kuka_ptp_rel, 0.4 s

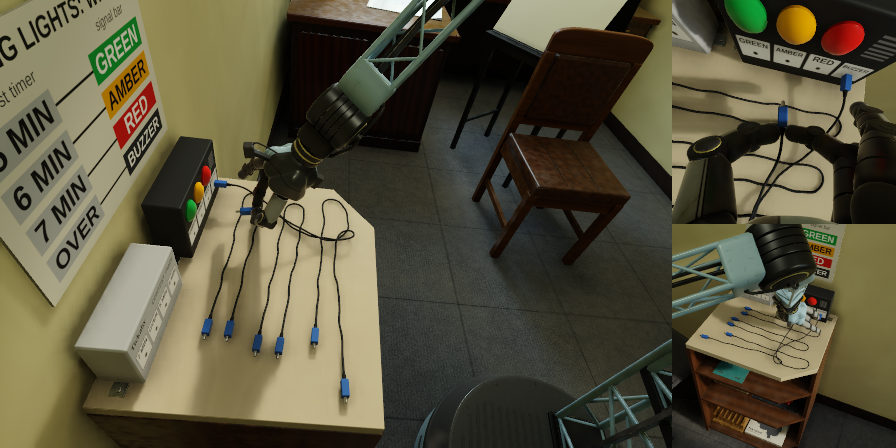R joints 45 71 38 95 64 -13 -34, 852 -176 63, 52 10 -85, 32 -94 9, 5, tips 0 -17 159, 30 94 176, 0 11 161, -30 107 171. Torso joints 655. Camera 625 364 628, 7 -70 -71, -97 -21 11

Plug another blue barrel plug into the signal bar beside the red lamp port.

PTP_REL {A1 0.25, A2 5.16, A3 4.08, A4 -6.09, A5 -3.76, A6 -6.25, A7 7.86}
GRIP(0.0)
SET_torso({t1 0.9})
